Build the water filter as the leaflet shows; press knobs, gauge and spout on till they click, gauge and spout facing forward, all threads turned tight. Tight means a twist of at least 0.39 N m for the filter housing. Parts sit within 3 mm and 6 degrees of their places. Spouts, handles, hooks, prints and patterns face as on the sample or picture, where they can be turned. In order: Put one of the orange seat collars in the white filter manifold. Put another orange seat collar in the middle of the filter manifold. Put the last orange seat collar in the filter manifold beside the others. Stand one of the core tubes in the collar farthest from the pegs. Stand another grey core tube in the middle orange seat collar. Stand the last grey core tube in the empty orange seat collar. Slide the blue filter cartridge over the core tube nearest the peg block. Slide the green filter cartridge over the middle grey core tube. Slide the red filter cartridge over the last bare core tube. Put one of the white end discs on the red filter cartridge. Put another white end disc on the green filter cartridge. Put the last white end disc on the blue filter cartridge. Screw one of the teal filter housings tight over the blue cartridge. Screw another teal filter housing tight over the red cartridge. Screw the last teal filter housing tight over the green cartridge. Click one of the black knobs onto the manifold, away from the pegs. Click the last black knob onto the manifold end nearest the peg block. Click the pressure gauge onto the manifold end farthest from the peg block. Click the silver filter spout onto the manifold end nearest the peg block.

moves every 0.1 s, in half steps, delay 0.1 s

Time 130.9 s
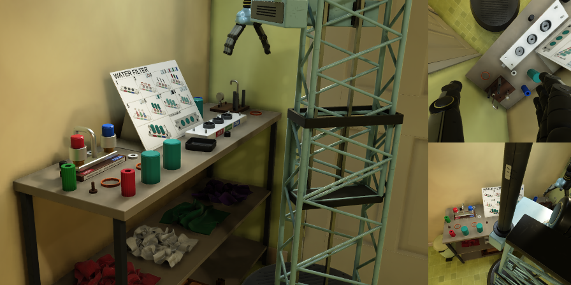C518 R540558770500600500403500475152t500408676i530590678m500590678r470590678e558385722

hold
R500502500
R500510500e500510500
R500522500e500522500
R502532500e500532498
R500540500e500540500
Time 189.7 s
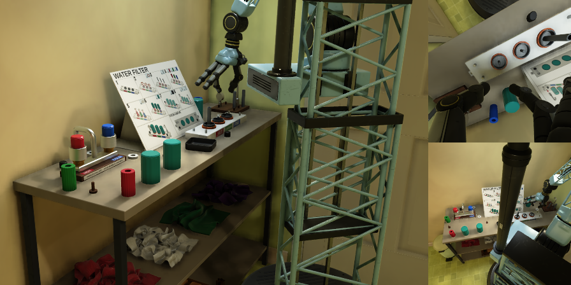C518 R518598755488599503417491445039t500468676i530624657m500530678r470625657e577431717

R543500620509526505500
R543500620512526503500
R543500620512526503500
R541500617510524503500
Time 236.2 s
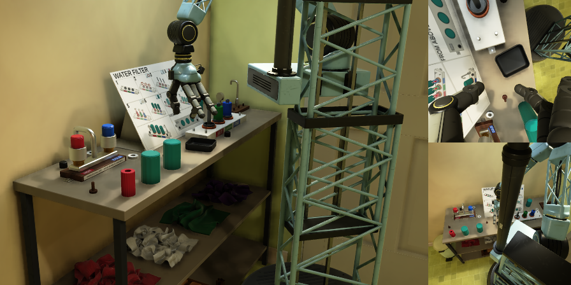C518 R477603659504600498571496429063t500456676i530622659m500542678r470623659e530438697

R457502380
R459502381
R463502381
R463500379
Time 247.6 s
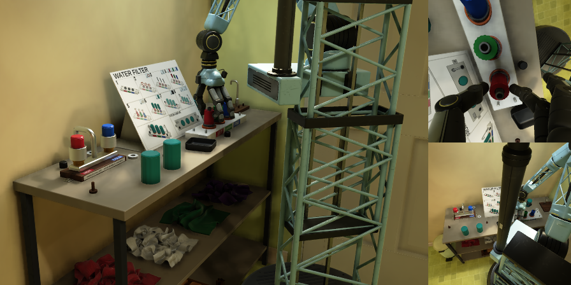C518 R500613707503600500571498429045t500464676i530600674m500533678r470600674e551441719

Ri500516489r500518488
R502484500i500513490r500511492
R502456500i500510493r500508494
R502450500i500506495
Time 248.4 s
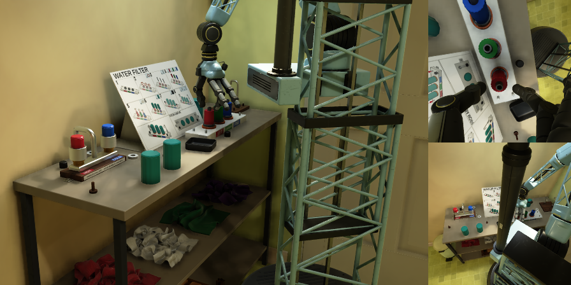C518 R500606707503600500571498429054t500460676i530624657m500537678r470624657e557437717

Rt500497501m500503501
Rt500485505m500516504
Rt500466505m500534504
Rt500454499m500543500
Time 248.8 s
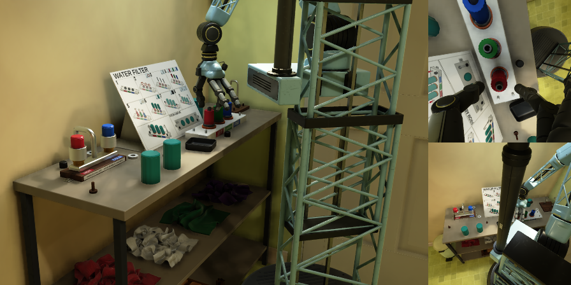C518 R500606707503600500571498429072t500452679i530624657m500547681r470624657e557437717

Rt500460495m500536496
Rt500476495m500521496
Rt500490497
Rt500496499
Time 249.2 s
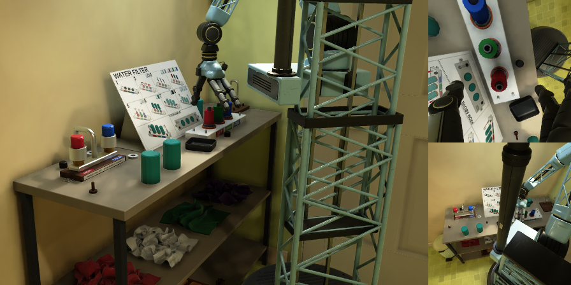C518 R500606707503600500571498429152t500409677i530624657m500589679r470624657e557437717

hold
R497498494t500502500m500497500
R488498481t500507500m500493500
R471496454t500510500m500491500
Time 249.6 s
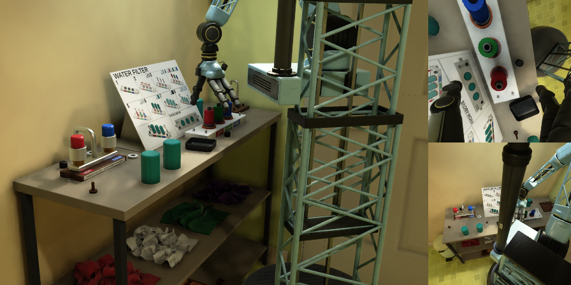C518 R499606706503600500571498429152t500409677i530624657m500588679r470624657e556437717

R450492424t500510499m500490499
R437490402t500509499m500490499
R434492394t500508499m500490499
R434494390t500507500m500490500
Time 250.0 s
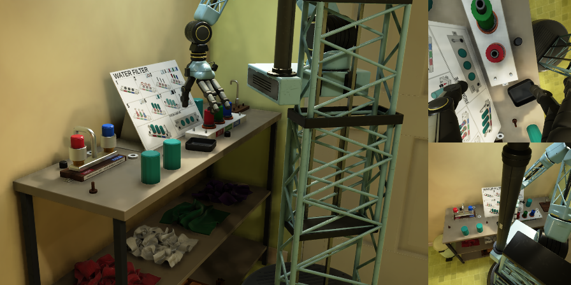C518 R490604693503600500571498429133t500420676i530624657m500576678r470624657e547437711

R432494390t500506500m500490500
R432494390t500507500m500489501
R432496390498500500500t500507499m500489500
R432498392498502502500t500508499m500488500
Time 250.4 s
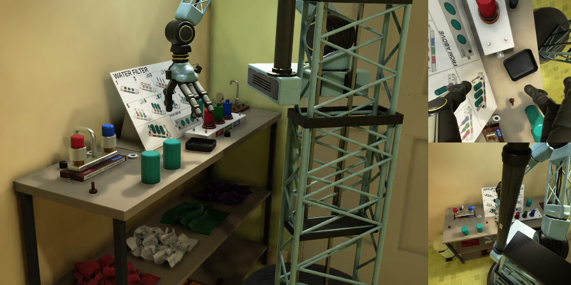C518 R473603666503600500570498429109t500429676i530624657m500562678r470624657e532439701

R430498391498504504500t500508500m500488500
R430500393496506504500t500508500m500489498
R427504395496508504500t500509500m500489493
R423514403496510504500t500509500m500489488
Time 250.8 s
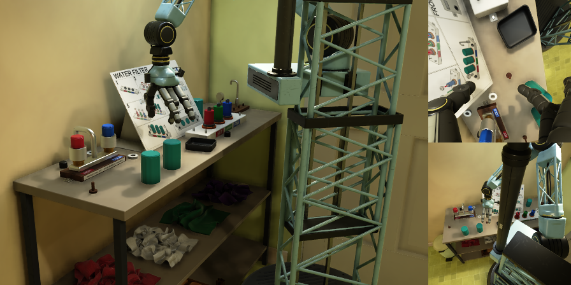C518 R458603643502600498568497426086t500438676i530624657m500547677r470625657e518444691

R416524408496512504500t500510500m500489485
R411542430496516504500t500509500m500490489
R416564458496518502500t500510496m500496494
R439580489496514502500t500510490m500497498
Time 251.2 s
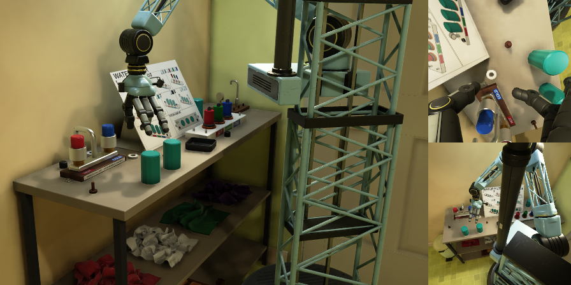C518 R440610626501600496560496420061t500448676i530624657m500533661r470625657e503455681

R472586513496506504500t500511486
R501574526495500506500t500510486
R515550524495498507500t500509492
R518528520497498508500t500501503i500499501m500495499r500498502
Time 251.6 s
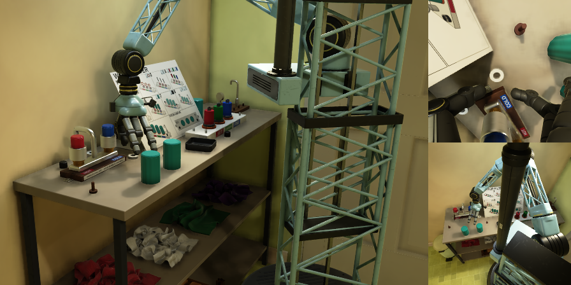C518 R434627628500600493556494417045t500463661i530624657m500531660r470625657e493469681

R517516512t500495504i500501500m500499500r500501500
R509508509500498502500t500499498
R506504505t500503495m500502500
Rt500501498i500499501m500499500r500499500
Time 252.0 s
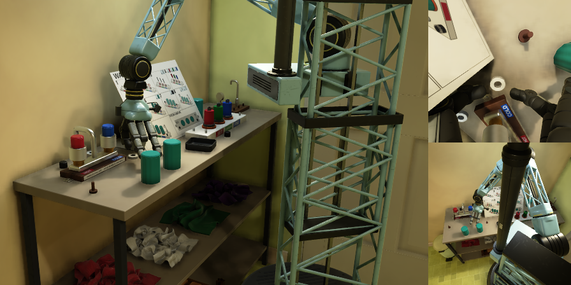C518 R437630630497600492557495418044t500463661i530626656m500530660r470624657e494469682

Rt500503499i500497503m500495498r500498501
Rt500501499i500499500m500501500r500502498
Rm500499500r500504496
Rt500505498i500498502m500496499r500502498
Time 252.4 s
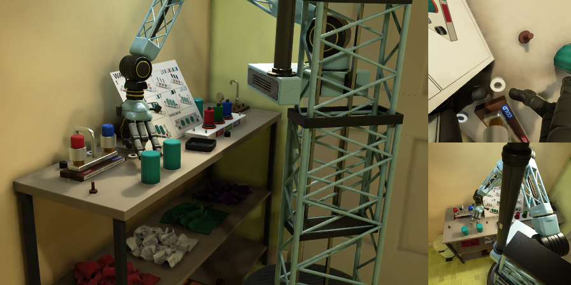C518 R437630630497600492557495418040t500465658i530623658m500528659r470620661e494469682

R500502500t500501500i500502499m500502501r500503497
R498506500t500501500r500503497
R498510500500502500500r500507494
R500510500
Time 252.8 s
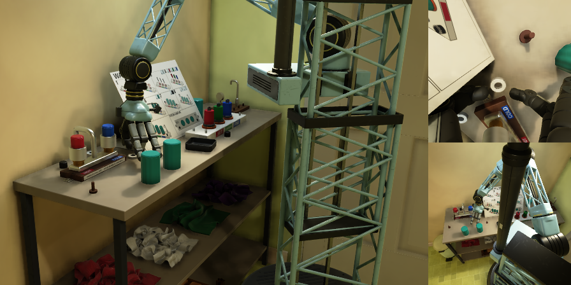C518 R437631630497600492557495418039t500467658i530624657m500530660r470618663e493469682

R500510500r500505496
R498510500r500503497
R498510500500502500500
R500510500
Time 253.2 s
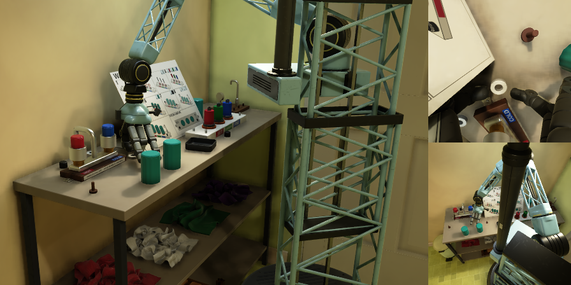C518 R437633630497600492557495418040t500467658i530624658m500530660r470624658e492471681

R502510500
R502510500
R500512500
R500512500
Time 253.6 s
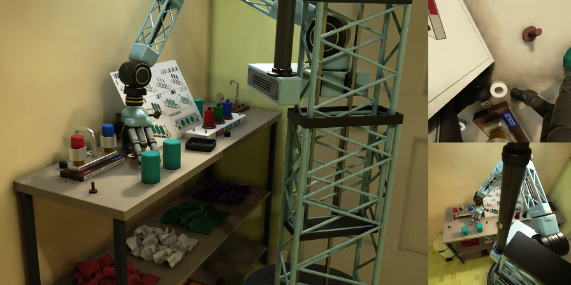C518 R437636630497600492556495417040t500467658i530624658m500530660r470625657e491473680

R500510500
R500500500
R502498500
Rt500499501
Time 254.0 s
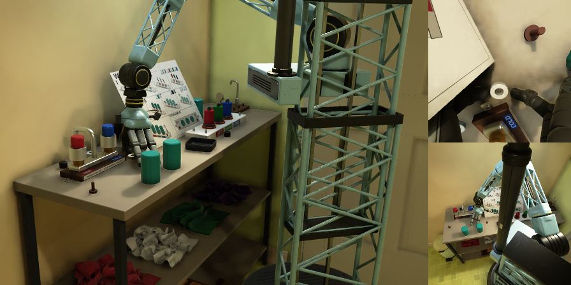C518 R436637630497600492556495417040t500467657i530624658m500530660r470625657e491473680

hold
hold
hold
R500500500500502500500t500501500m500499500
R500498500t500505500m500496500
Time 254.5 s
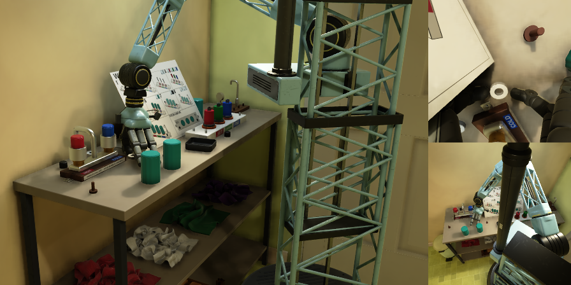C518 R437636630497600492556495417040t500467658i530624658m500530660r470625657e491473680

R500498500500502500500m500495500
Rt500505500m500495500
R502500500m500495500
Rt500503500m500495500
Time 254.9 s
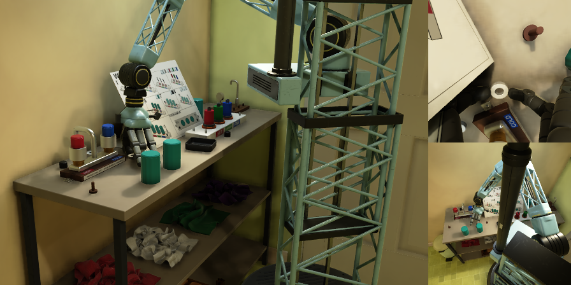C518 R437636630497600492555495417030t500472658i530624658m500525660r470625657e491473680

Rt500499499m500498499r500499501
R500502500t500501498i500498502m500496497r500495504
Ri500496504r500493506
Rt500503499i500495505m500495498r500493506
Ri500495504r500492506
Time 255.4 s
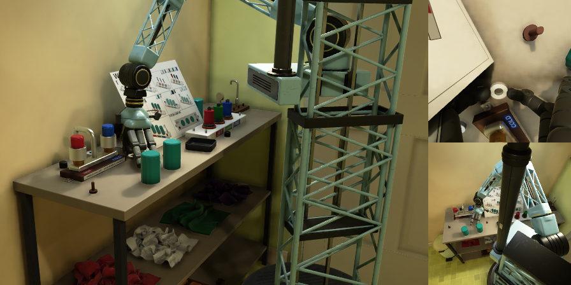C518 R437637630497600492555495417029t500471657i530621660m500524659r470620661e491473680

Ri500496503r500493505
R500498500m500496499r500494504
R500490498
R500480496502498500500t500503499r500497502
